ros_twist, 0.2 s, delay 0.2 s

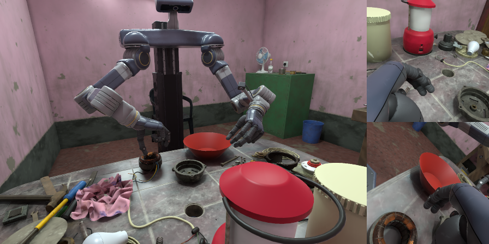R 448 -235 85, -1 16 -99, -25 96 16, 63, tips 15 8 125, 23 85 125, 6 86 125, -10 40 66, -21 39 59. L 573 6 115, -14 -70 -70, -94 31 -12, 51, tips 15 -8 124, 23 -72 125, 7 -76 125, -10 -40 66, -22 -39 60. Camera 1085 -375 369, -89 35 -29, 38 93 -3

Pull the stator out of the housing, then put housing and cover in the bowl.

right_twist: {linear: {x: 0.042, y: 0.038, z: 0.017}, angular: {x: 0.35, y: 0.10, z: -0.99}}
right_gripper: {position: 0.032}
right_thumb: {thumb_x: 0.003, thumb_y: 0.050, thumb_z: -0.005}
right_index: {index_x: 0.000, index_y: -0.032, index_z: -0.002}
right_middle: {middle_x: 0.000, middle_y: -0.024, middle_z: -0.004}
right_ring: {ring_x: 0.000, ring_y: 0.000, ring_z: -0.006}
right_little: {little_x: -0.005, little_y: 0.000, little_z: -0.006}
left_twist: {linear: {x: -0.008, y: 0.134, z: -0.021}, angular: {x: 0.30, y: -0.38, z: 0.53}}
left_gripper: {position: 0.036}
left_thumb: {thumb_x: 0.000, thumb_y: -0.001, thumb_z: -0.001}
left_index: {index_x: 0.002, index_y: 0.000, index_z: 0.000}
left_middle: {middle_x: -0.003, middle_y: 0.006, middle_z: 0.000}
left_ring: {ring_x: 0.000, ring_y: 0.000, ring_z: 0.000}
left_little: {little_x: 0.000, little_y: 0.000, little_z: 0.000}
